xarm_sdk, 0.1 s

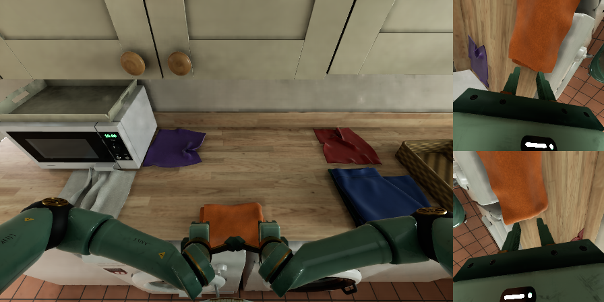R 321 -109 1000, 62 0 -78, 78 1 62, 34. L 319 69 1000, 63 1 -78, -78 -1 -63, 34. Base. Head 0 46. Camera 99 0 1586, 70 0 -72, 0 -100 0
right.set_servo_cartesian([320.6, -108.5, 1000.5, 141.4, 0.5, 90.3])
right.set_gripper_position(263)
left.set_servo_cartesian([319.2, 69.2, 1000.1, -140.8, 0.1, -89.3])
left.set_gripper_position(263)
base.move(0.0, 0.0, 0.0)
head.move(0.1, 45.8)

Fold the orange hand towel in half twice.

right.set_servo_cartesian([298.7, -108.7, 979.1, 133.9, 0.6, 90.7])
left.set_servo_cartesian([299.3, 69.1, 978.7, -133.4, 0.0, -89.3])
base.move(0.0, -0.1, 0.0)
